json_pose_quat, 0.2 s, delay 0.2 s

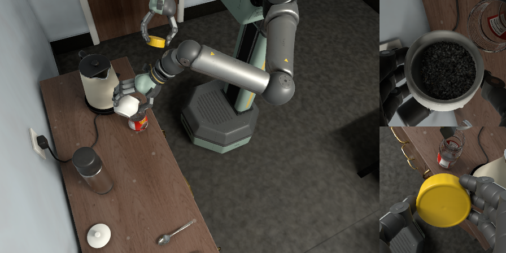R 497 132 322, 40 41 -82, 85 -50 17, 59, tips 0 -37 145, 23 28 147, 0 39 147, -23 33 147. L 675 291 222, 72 -9 -69, -64 32 -70, 81, tips 0 50 145, 23 -43 146, 0 -48 147, -23 -41 147. Camera 749 860 1009, -26 -44 -86, -90 42 5
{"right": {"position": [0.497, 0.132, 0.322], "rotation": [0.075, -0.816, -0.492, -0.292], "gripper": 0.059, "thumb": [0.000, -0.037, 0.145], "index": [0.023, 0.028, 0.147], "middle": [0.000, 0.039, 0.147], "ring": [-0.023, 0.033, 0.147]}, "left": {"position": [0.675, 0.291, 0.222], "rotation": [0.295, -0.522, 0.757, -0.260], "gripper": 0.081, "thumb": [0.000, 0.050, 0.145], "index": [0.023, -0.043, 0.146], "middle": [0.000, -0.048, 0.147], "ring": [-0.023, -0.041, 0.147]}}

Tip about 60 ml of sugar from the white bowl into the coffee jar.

{"right": {"gripper": 0.044, "thumb": [0.000, -0.013, 0.139], "index": [0.023, 0.015, 0.144], "middle": [0.000, 0.025, 0.145], "ring": [-0.023, 0.018, 0.144]}, "left": {"position": [0.674, 0.287, 0.227], "rotation": [0.327, -0.483, 0.768, -0.265], "gripper": 0.066, "thumb": [0.000, 0.022, 0.141], "index": [0.023, -0.027, 0.145], "middle": [0.000, -0.034, 0.146], "ring": [-0.023, -0.026, 0.145]}}
